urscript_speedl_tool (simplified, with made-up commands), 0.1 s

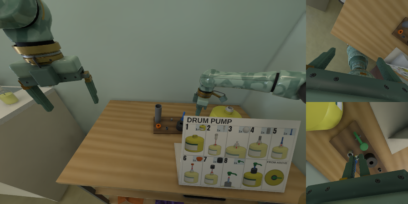R 258 409 429, 1 100 -1, -39 0 -92, 12. L -234 184 235, 0 100 0, 96 0 29, 110. Base. Camera 546, 0 61 79, 100 0 0

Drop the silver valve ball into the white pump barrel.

right: speedl(in_tool([0.197, -0.109, -0.073, -0.01, -0.04, -0.16]), a=5)
right: rq_move(236)
left: speedl(in_tool([0.000, 0.000, 0.000, 0.00, 0.00, 0.00]), a=5)
left: rq_move(0)
set_base([0.000, 0.000, 0.00])
